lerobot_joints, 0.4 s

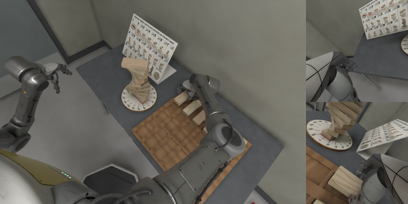R joints 52 42 -57 62 95 -49 -47, 740 -264 782, 0 0 -100, 48 88 0, 44, tips 13 19 134, 25 80 135, 6 80 135, -11 44 68. L joints 6 23 -6 140 8 -109 33, 476 336 949, -1 0 -100, -97 -26 1, 104, tips 9 10 133, 25 -112 135, 6 -113 135, -11 -113 131. Torso joints 767. Base. Camera 175 -276 1587, 48 19 -86, 37 -93 1
{"right_j1.pos": 51.7, "right_j2.pos": 41.6, "right_j3.pos": -57.3, "right_j4.pos": 62.0, "right_j5.pos": 95.4, "right_j6.pos": -48.8, "right_j7.pos": -47.3, "right_grip.pos": 43, "right_thumb_x.pos": 13.5, "right_thumb_y.pos": 19.5, "right_thumb_z.pos": 133.8, "right_index_x.pos": 25.4, "right_index_y.pos": 80.2, "right_index_z.pos": 135.2, "right_middle_x.pos": 6.4, "right_middle_y.pos": 80.0, "right_middle_z.pos": 135.0, "right_ring_x.pos": -10.6, "right_ring_y.pos": 43.6, "right_ring_z.pos": 67.9, "left_j1.pos": 5.8, "left_j2.pos": 22.8, "left_j3.pos": -5.7, "left_j4.pos": 140.4, "left_j5.pos": 7.6, "left_j6.pos": -109.4, "left_j7.pos": 32.5, "left_grip.pos": 100, "left_thumb_x.pos": 8.8, "left_thumb_y.pos": 9.9, "left_thumb_z.pos": 133.1, "left_index_x.pos": 24.9, "left_index_y.pos": -112.5, "left_index_z.pos": 134.8, "left_middle_x.pos": 6.5, "left_middle_y.pos": -112.6, "left_middle_z.pos": 135.3, "left_ring_x.pos": -11.4, "left_ring_y.pos": -113.3, "left_ring_z.pos": 131.3, "t1.pos": 767.3, "forward.pos": 0.0, "left.pos": 0.0, "turn_left.pos": 0.0}

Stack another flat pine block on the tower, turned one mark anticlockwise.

{"right_j1.pos": 55.1, "right_j2.pos": 51.9, "right_j3.pos": -59.1, "right_j4.pos": 81.1, "right_j5.pos": 88.7, "right_j6.pos": -48.5, "right_j7.pos": -23.9, "right_grip.pos": 29, "right_thumb_x.pos": 14.4, "right_thumb_y.pos": 40.2, "right_thumb_z.pos": 129.9, "right_index_x.pos": 25.0, "right_index_y.pos": 69.7, "right_index_z.pos": 133.4, "right_middle_x.pos": 6.6, "right_middle_y.pos": 67.9, "right_middle_z.pos": 132.0, "right_ring_x.pos": -10.6, "right_ring_y.pos": 44.7, "right_ring_z.pos": 62.8, "left_j1.pos": 5.8, "left_j2.pos": 22.8, "left_j3.pos": -5.8, "left_j4.pos": 140.3, "left_j5.pos": 7.5, "left_j6.pos": -109.3, "left_j7.pos": 32.5, "left_grip.pos": 100, "left_thumb_x.pos": 8.8, "left_thumb_y.pos": 9.9, "left_thumb_z.pos": 133.1, "left_index_x.pos": 24.9, "left_index_y.pos": -112.5, "left_index_z.pos": 134.8, "left_middle_x.pos": 6.5, "left_middle_y.pos": -112.6, "left_middle_z.pos": 135.3, "left_ring_x.pos": -11.4, "left_ring_y.pos": -113.3, "left_ring_z.pos": 131.3, "t1.pos": 767.5, "forward.pos": -0.1, "left.pos": 0.0, "turn_left.pos": 0.0}
